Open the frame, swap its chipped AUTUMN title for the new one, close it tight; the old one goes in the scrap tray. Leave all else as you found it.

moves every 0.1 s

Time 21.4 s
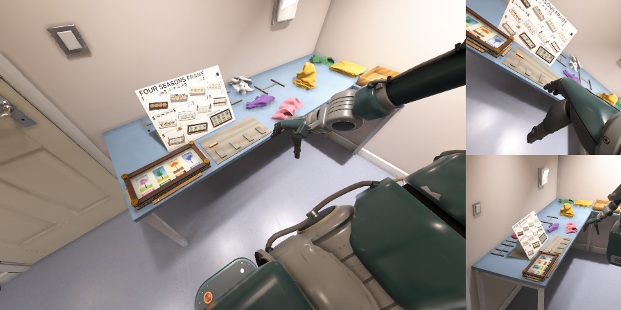C551 R545599347500600500449500586096t515488623i521606624m504606625r487607622l472604602e581487280 E469551

R499500499
hold
Ri501500500r500489501l500498501
Ri502500500m501500500r500458494l502476507
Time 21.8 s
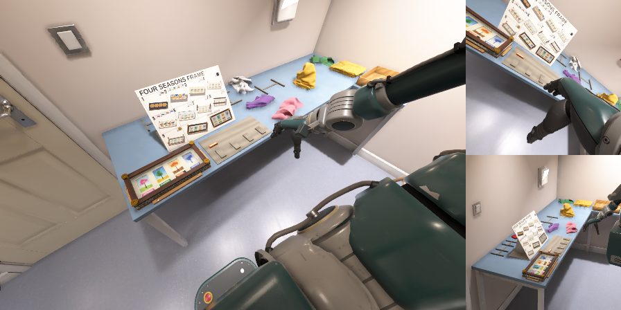C551 R545599347500600500449500586096t515488623i522605624m504606625r487600622l472602603e581487280 E469551

Ri502500500m502500500r502437467l506446496
Rm502500500r503449447l507439468
Rr502476456l505461455
Rl501489465
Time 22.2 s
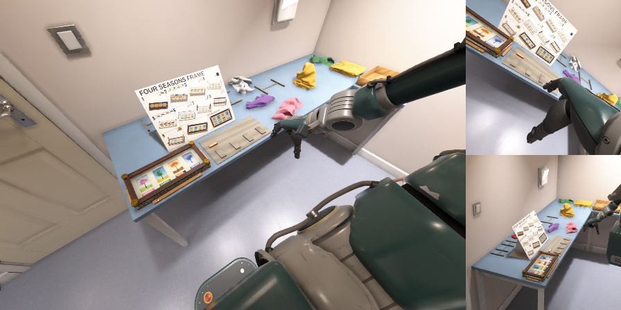C551 R545599347500600500449500586096t515488623i523606624m506606625r490539572l479538570e581487280 E469551

Rr500500496l500501484
Ri501498501r500501496
Rt500506501i500491501m500494500l501500497
Rt500511501i500486501m500488500r500501497
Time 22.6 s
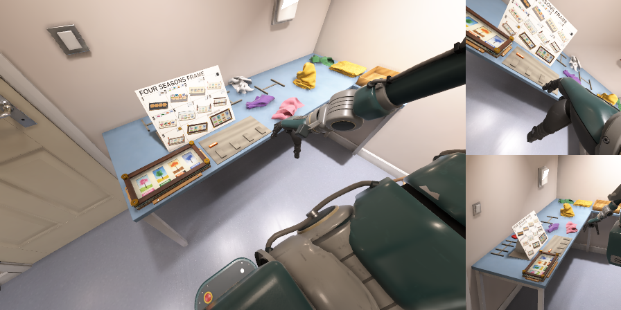C551 R545599347500600500449500586095t515491624i523599626m506603625r490540567l479539561e581487280 E469551

Rt500511501i500488500m500488500
Rt500512500i500490500m500488500
Rt500513500i500489500m500488500
Rt500513500i500489500m500488500
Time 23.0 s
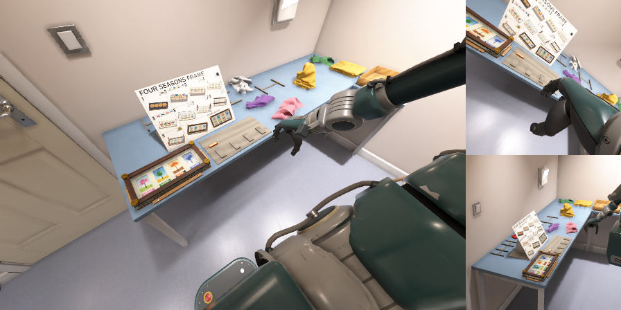C551 R545599347500600500449500586063t515507624i523584626m506587625r490540566l479539560e581487280 E469551

Rt500513500i500489500m500488500
Rt500511500i500488500m500488500
Rt500510500i500495500m500489500
Rt500507500i500495500m500495500
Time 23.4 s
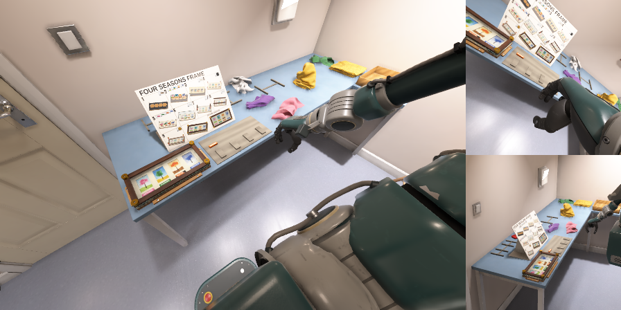C551 R545599347500600500449500586037t515520624i523573626m506572625r490540566l479539560e581487280 E469551

Rt500502500i500497500m500496500
Rt500499500i500498500m500499500
Rt501511498i500493499m500493498r500500498l500500498
Rt500502500i500499500m500499500r500500499l500500499
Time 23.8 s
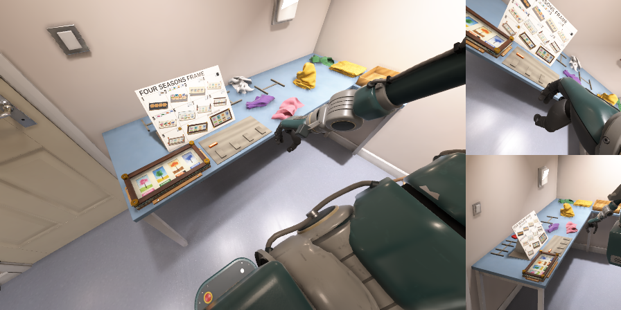C551 R545599347500600500449500586031t515523624i523569625m506569625r490540566l479539560e581487280 E469551

Rt500509498i500496499m500496499r500500499l500500499
Rt499496501i500503500m500503501r500500501l500500501
hold
hold
hold
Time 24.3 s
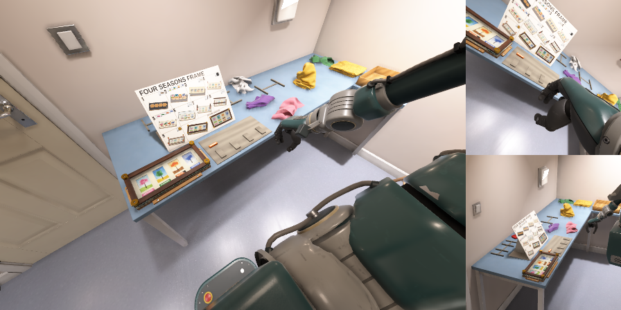C551 R545599347500600500449500586031t515524625i523570625m506570625r490540566l478539560e581487280 E469551

hold
R499500498
R499500497
hold
hold
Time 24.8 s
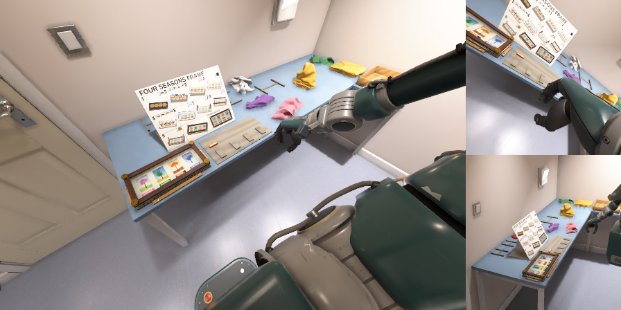C551 R545599346500600500449500586031t515524625i523570625m506570625r490540566l478539560e582487280 E469551

hold
R498499499
R499495499e500496501
R499489499e501490501
R499482498e499482502
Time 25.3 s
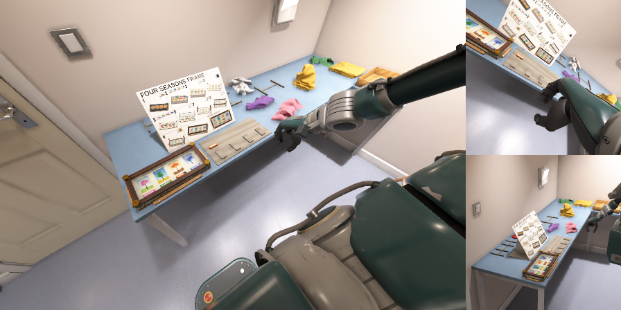C551 R545599346500600500449500586031t515524625i523570625m506570625r490540566l478539560e581488280 E469551

R499477498e492474503
R500472499e480466504
R499475499e485470504
R499479499e497478503
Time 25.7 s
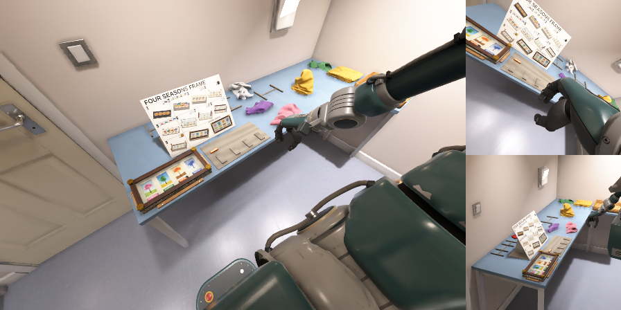C551 R545597346500600500449500586031t515524625i523570625m506570625r490540566l478539560e576484280 E469551

R500481499e503482502
R500479499e498479502
R499479498e498479502
R498479498e500480502
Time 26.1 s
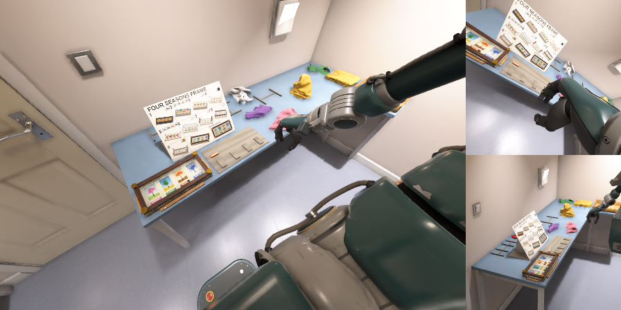C551 R545597346500600500449500586031t515524625i523570625m506570625r490540566l478539560e576485280 E469551

R499479499e500480502
R500480499e499480502
R500482499e502482502
R499486499e516492501
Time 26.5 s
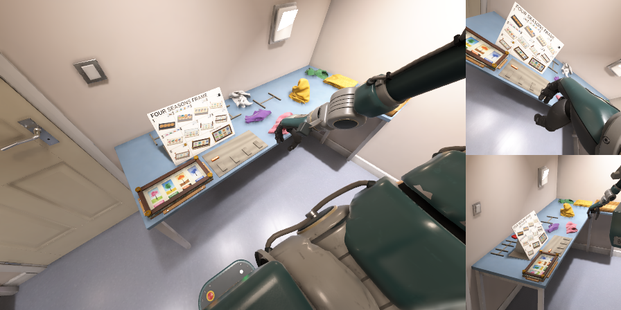C551 R545597346500600500449500586031t515524625i523570625m506570625r490540566l478539560e577484280 E469551

R499492498e519500500
R500498498e509502501
Re499500501
hold
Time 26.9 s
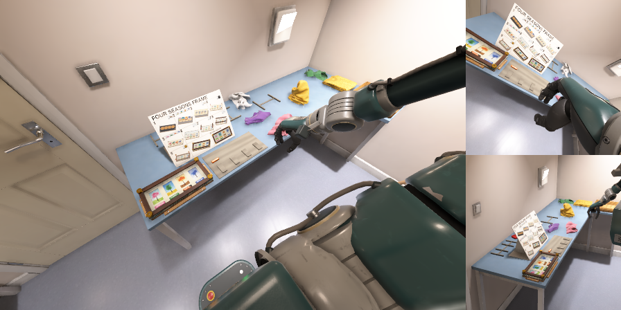C551 R545599346500600500449500586031t515524625i523570625m506570625r490540566l478539560e582488280 E469551

hold
hold
hold
R499502498
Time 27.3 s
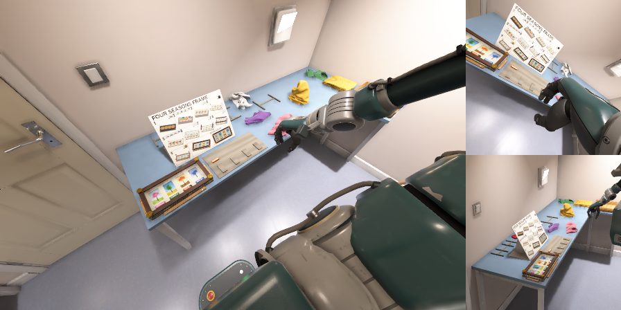C551 R545599346500600500449500586031t515524625i523570625m506570625r490540566l478539560e582488279 E469551

R499506497499498499500
R499509495499497498500
R497512495498496498500
R497516493498495498500
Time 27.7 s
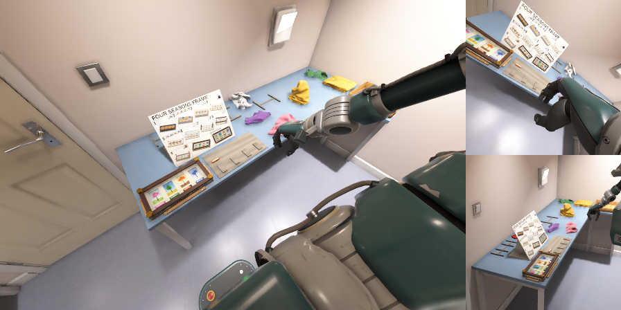C551 R544604345503600497444504583031t515524625i523570625m506570625r490540566l478539560e583490282 E469551

R497520492498494496500
R496522491497494496500
R495524490497493496500
R493527489498491496500
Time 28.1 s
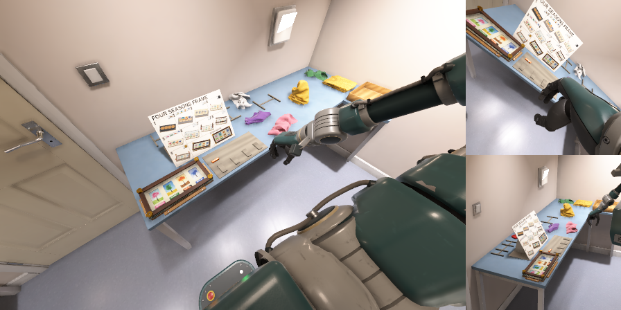C551 R543614341509599494437511577031t515524625i523570625m506570625r490540566l478539560e589498288 E469551

R492528489499490496500
R491529489499490496500
R489531488500490496500
R487532489501489496500
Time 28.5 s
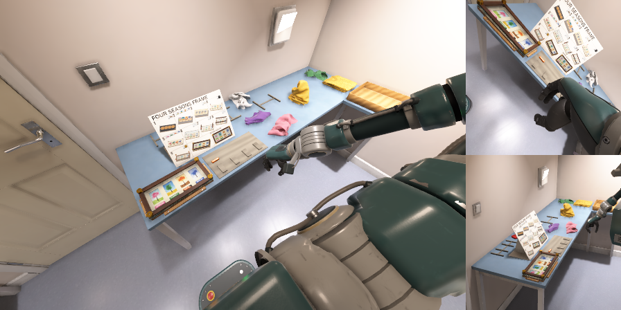C551 R539628336516599495426515566031t515524625i523570625m506570625r490540566l478539560e597514294 E469551

R484531489502489496500
R482531490503489496500
R478530490504489497500
R475528491506489498500
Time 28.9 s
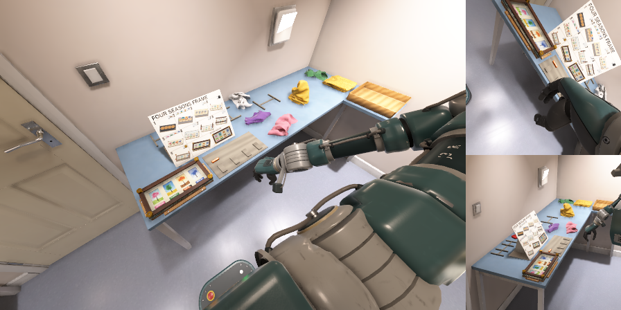C551 R531642333522598502417517553031t515524625i523570625m506570625r490540566l478539560e602535300 E469551

R472526492507490498500
R470523493508492499500
R467520494510493500500
R465517494511494500500
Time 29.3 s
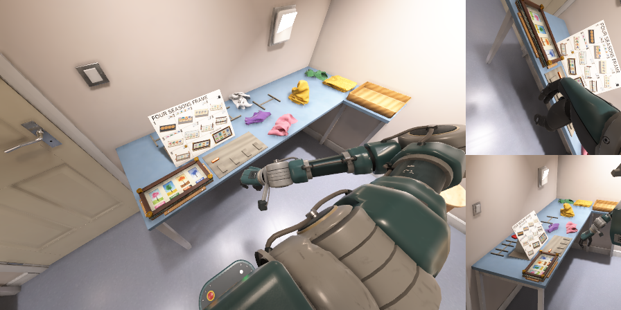C551 R518652331522596517411512544031t515524625i523570625m506570625r490540566l478539560e602559303 E469551

R464513494511496501500
R463509494511499502500e486557493
R463507492509502502500e483558490
R463506489507505503500
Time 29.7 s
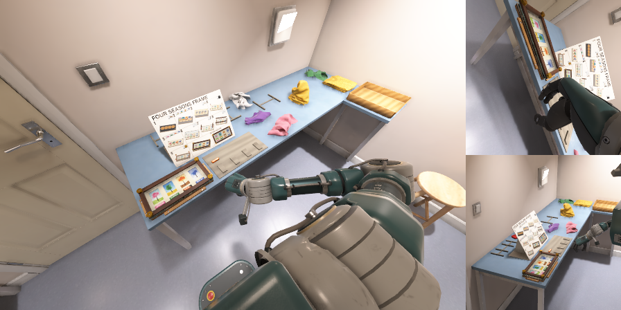C551 R502656328520593531411504545031t515524625i523570625m506570625r490540566l478539560e595585301 E469551

R463505485504508504500
R464504481501510505500
R464501478500511506500e469543487
R464498477499511506500e466539487
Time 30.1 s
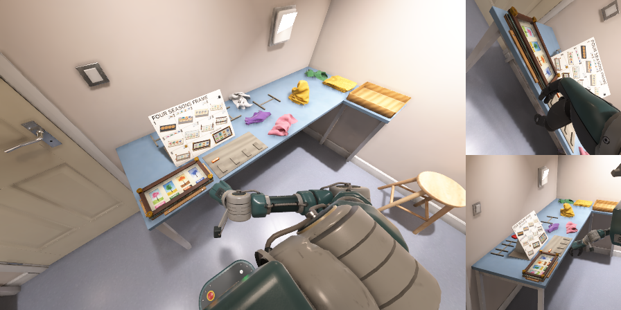C551 R486658320517594529419497558031t515524625i523570625m506570625r490540566l478539560e583608296 E469551

R465495477499511506500e464536486
R466492477498511506500
R468489478498510506500
R470488478498510505500
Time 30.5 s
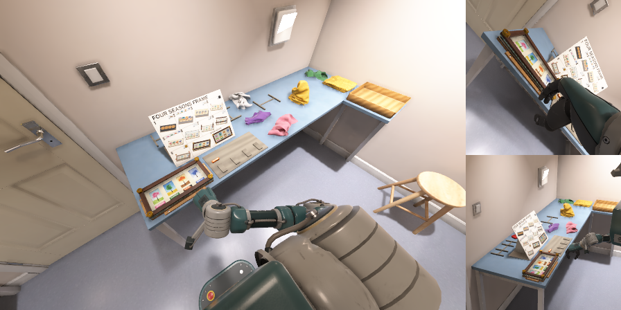C551 R472654311513596524430492571031t515524625i523570625m506570625r490540566l478539560e566623289 E469551

R472486478498510505500
R475485479498509505500e465517487
R477485480498508505500e468513489
R479485481497508505500e469511488
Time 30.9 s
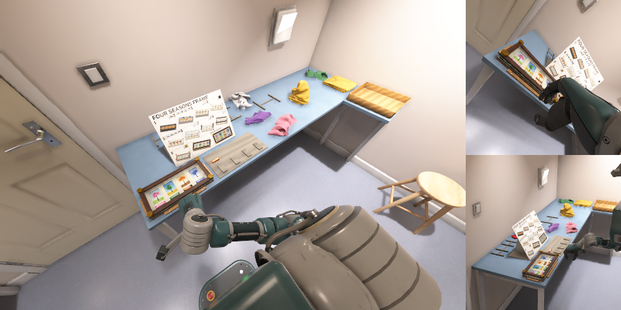C551 R461648302508598519441489580031t515524625i523570625m506570625r490540566l478539560e551631283 E469551

R481486480496507505500e470509488
R481488476494506505500e472506492
R481493472492504505500e475503498
R484499472491502504500e482500503
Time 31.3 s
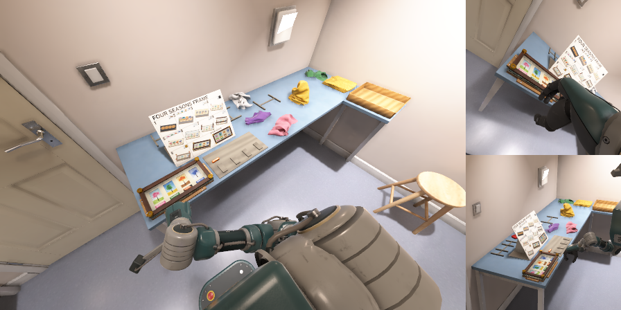C551 R453644293503599511448492585031t515524625i523570625m506570625r490540566l478539560e539634279 E469551

R490503477492500503500e490499506
R494503482494500502500e495498506
R497502487496500501500e497498505
R498501492497499500500e498499503
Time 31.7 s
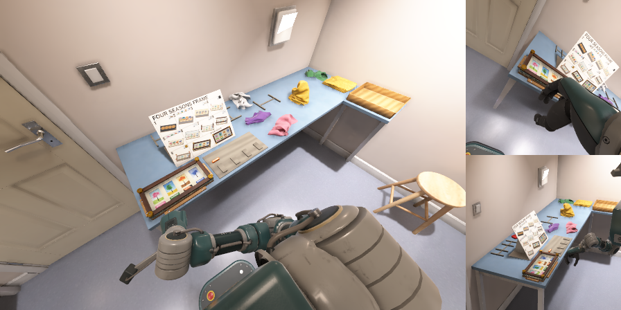C551 R450645284500600501449499586031t515524625i523570625m506570625r490540566l478539560e535633281 E469551

R499501496e499500502
hold
hold
hold
B503497501
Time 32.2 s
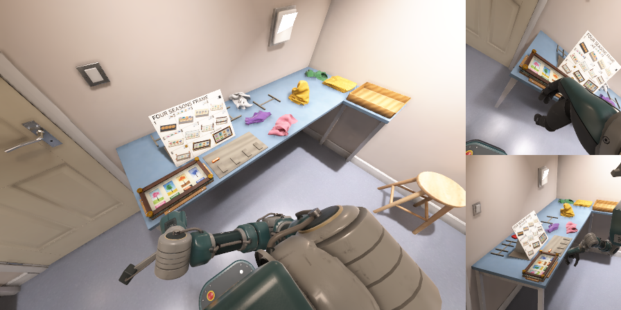C551 R450645284500600500448500585031t515524625i523570625m506570625r490540566l478539560e535633282 E469551

B508490503
B516480505
B523471507
B529464509
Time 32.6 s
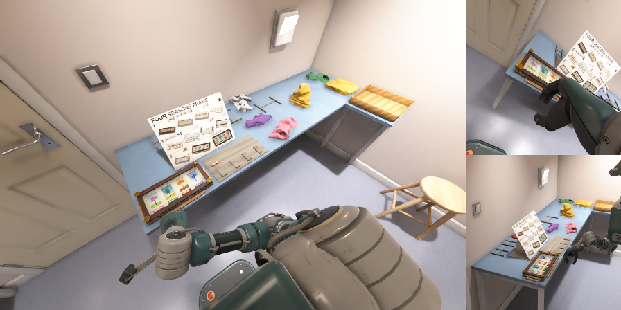C550 R450645285500600500448500585031t515524625i523570625m506570625r490540566l478539560e536633283 E469551

B533459510
B537454512
B540451513
B542449513
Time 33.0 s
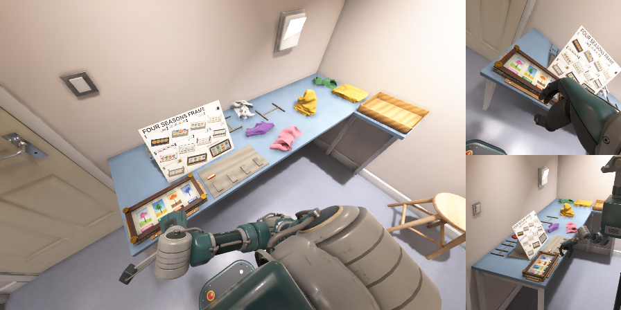C551 R450645284500600500448500585031t515524625i523570625m506570625r490540566l478539560e535633282 E469551

B542449513
B541451513
B538453512
B535457511
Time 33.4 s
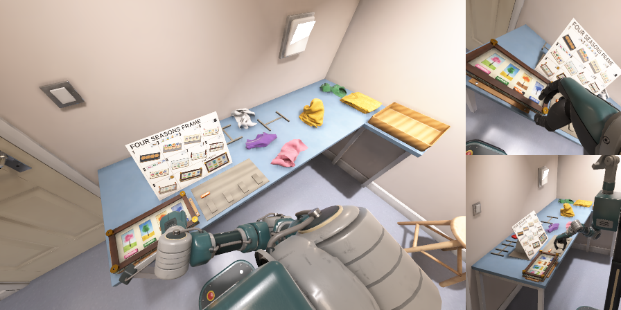C551 R450645284500600500448500585031t515524625i523570625m506570625r490540566l478539560e535633281 E469551

B530463510
B525470508
B519477506
B512485503
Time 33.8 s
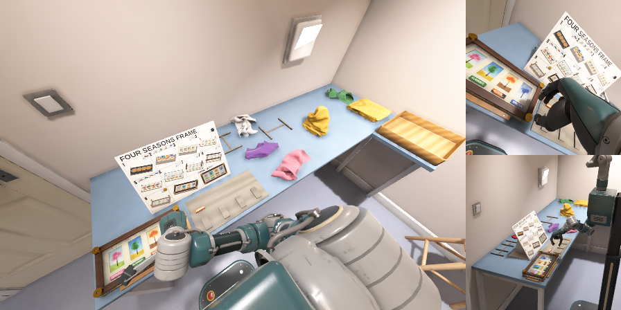C551 R450645283500600500448500585031t515524625i523570625m506570625r490540566l478539560e534633281 E469551

B505493501
hold
hold
hold
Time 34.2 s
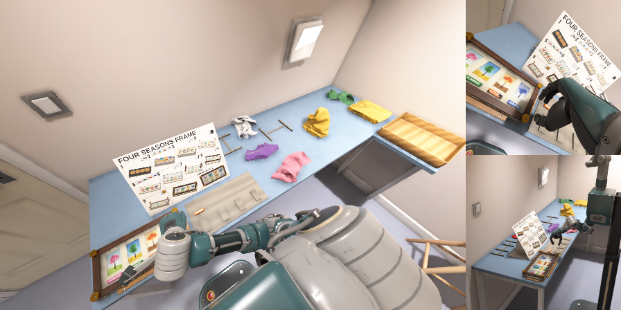C551 R450645283500600500448500585031t515524625i523570625m506570625r490540566l478539560e535633282 E469551

hold
hold
hold
hold
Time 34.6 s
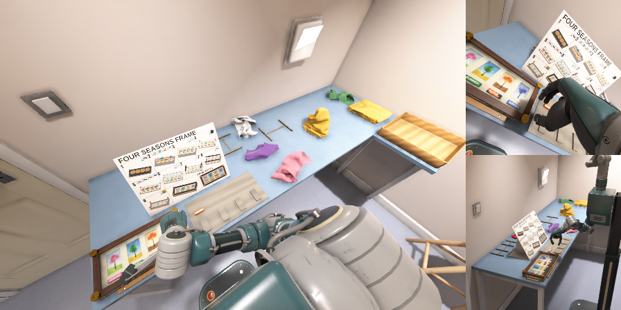C551 R450645284500600500448500585031t515524625i523570625m506570625r490540566l478539560e535633282 E469551

hold
E507502
E529510
E561521
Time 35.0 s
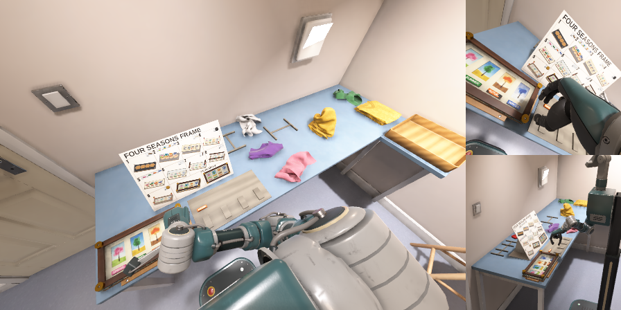C552 R453645287500600500454500589031t515524625i523570625m506570625r490540566l478539560e538633280 E472552

E589531
E601536
E592533
E565523
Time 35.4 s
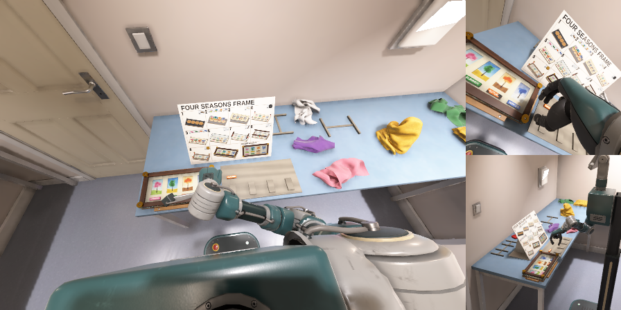C560 R478643303500600500492500600031t515524625i523570625m506570625r490540566l478539560e553631263 E495560

hold
hold
hold
hold
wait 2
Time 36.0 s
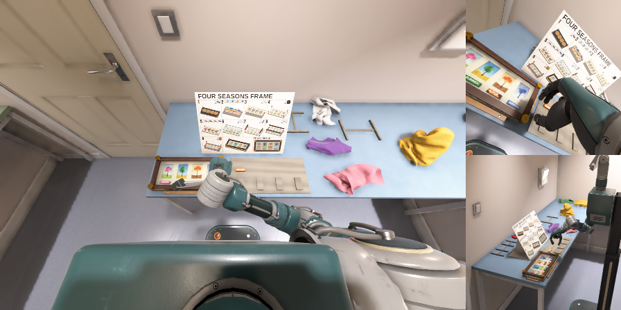C562 R484642305500600500500500600031t515524625i523570625m506570625r490540566l478539560e555630259 E500562

R500508497
R500517495
R500527493
R500534492
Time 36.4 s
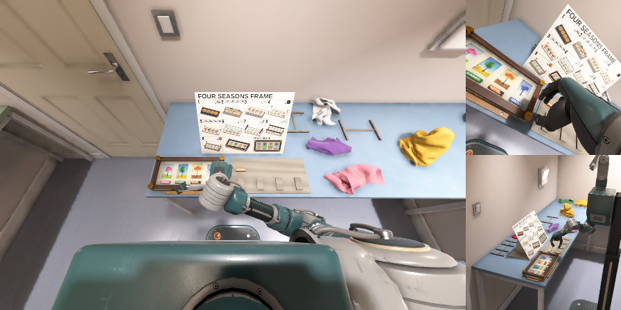C562 R484649303500600500500500600031t515524625i523570625m506570625r490540566l478539560e558630255 E500562

R500530492
R500520494
R500510497
R499504498e503499502
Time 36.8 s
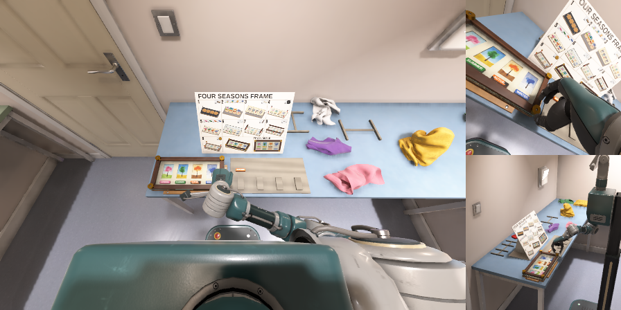C562 R485658301500600500500500600031t515524625i523570625m506570625r490540566l478539560e561631251 E500562

hold
hold
hold
R499505500
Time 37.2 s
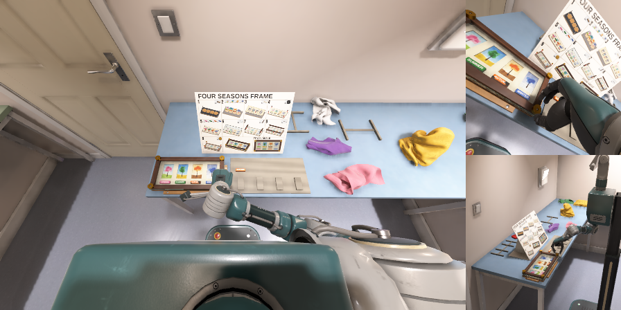C562 R484659301500600500500500600031t515524625i523570625m506570625r490540566l478539560e562630251 E500562

R500510500
R500510499
R500509499
R499509499
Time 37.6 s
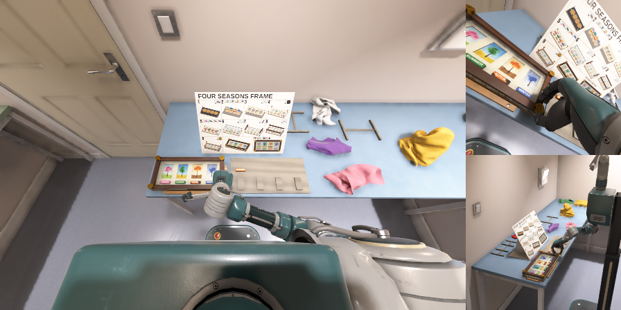C562 R485663301500600500500500600031t515524625i523570625m506570625r490540566l478539560e562630250 E500562

R499508499
R499505499
hold
hold
R499499499500499500500t500504500i500498500m500497500
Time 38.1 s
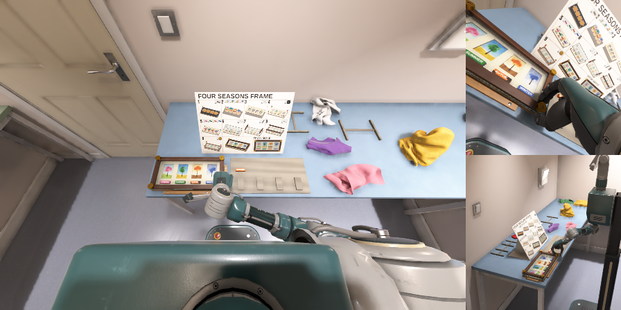C562 R485665301500600500500500600031t515524625i523570625m506570625r490540566l478539560e563630250 E500562

Rt500506500i500496500m500495500
R499499499501498500500t500506500i500496500
R499499499501497500500t500505500i500496500m500495500
R499500499500494500500i500496500m501500500
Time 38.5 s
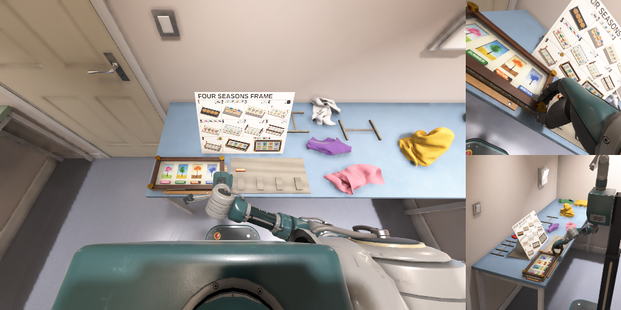C562 R485665301500600501497499600021t515530625i523565625m506566626r490540566l478539560e564630250 E500562

R499500499500489500500t501505498i500498499m500497498r500500499l500500499
R499500499500480500500t501512496i499496498m500494497r500500497l501500497
R499500499500471500500t501513495m500493497e531483522
R499499499500460500500t500514496i499495499m500492498r500500497l501501497
